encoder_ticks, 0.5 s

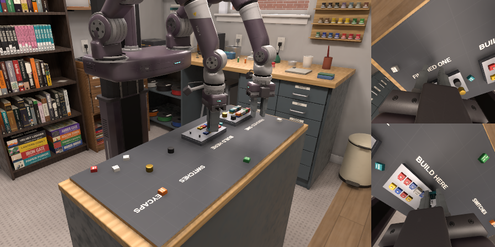R joints -18 38 31 88 -1 22 -39, 445 -68 915, 2 0 -100, 84 -54 2, 17. L joints -4 45 24 82 0 28 -37, 497 160 912, 0 0 -100, -65 -76 0, 27. Torso joints 799. Base. Camera 917 -755 1283, -60 69 -40, 75 66 1
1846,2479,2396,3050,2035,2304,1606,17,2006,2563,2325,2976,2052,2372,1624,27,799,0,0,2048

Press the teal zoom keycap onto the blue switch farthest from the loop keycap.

1705,2424,2436,3126,2055,2248,1395,0,2153,2677,2258,2828,2043,2471,1781,27,799,0,0,2048
